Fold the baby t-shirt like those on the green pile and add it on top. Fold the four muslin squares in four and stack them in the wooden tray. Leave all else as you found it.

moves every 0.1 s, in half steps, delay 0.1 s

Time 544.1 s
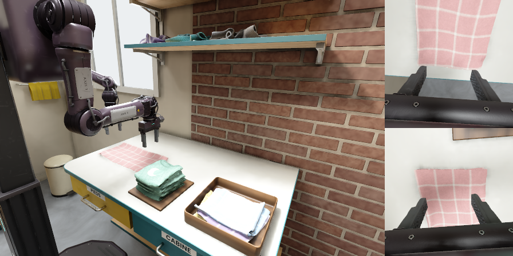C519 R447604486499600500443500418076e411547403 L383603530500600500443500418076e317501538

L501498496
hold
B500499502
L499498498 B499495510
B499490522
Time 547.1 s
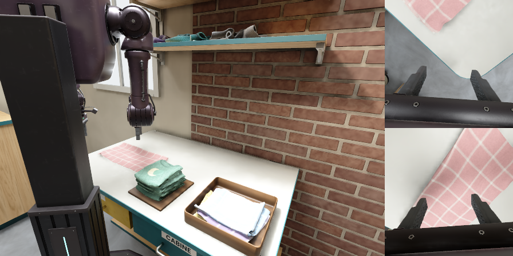C519 R425604513500600500513500401076e452547427 L350604503500600500513500401076e294502466

R502510511500472500500 L565510484503472497500
R502510511502470500500 L572512484503470497500
R502512509500470500500 L570512481503470495500
R502512509500472500500 L568512481503472495500
R500512510500472500500 L570512483503472495500
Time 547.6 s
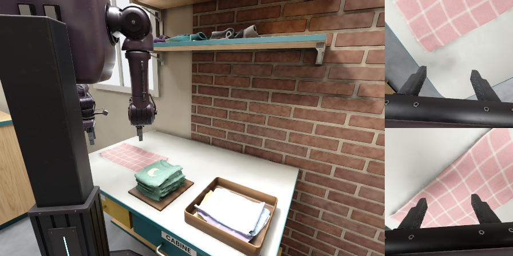C519 R426607516500600500538500408076e452547431 L367607500504600503538501408076e302509468

R500512510500470500500 L569512485503470497500
R502510511502470500500 L568512483503470497500e545524508
R502510511502472500500 L568512483503472495500
R502512511500472500500 L568512483503472495500
R500512510500470500500 L568512483503470495500
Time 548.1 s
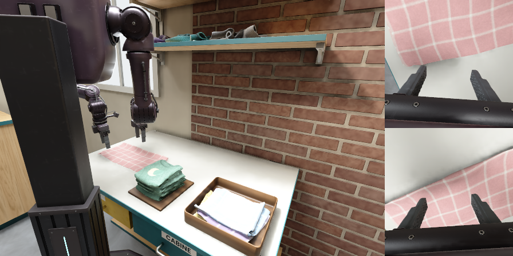C519 R426611520500600500565500424076e454547437 L388611495507599507565501424076e316519469

R500510510500472500500 L565512484503472497500
R500508508500478500500 L555508486501478496500
R501506504500484500500 L540506489501482496500
R500502502500490500500 L518502494
R498498500
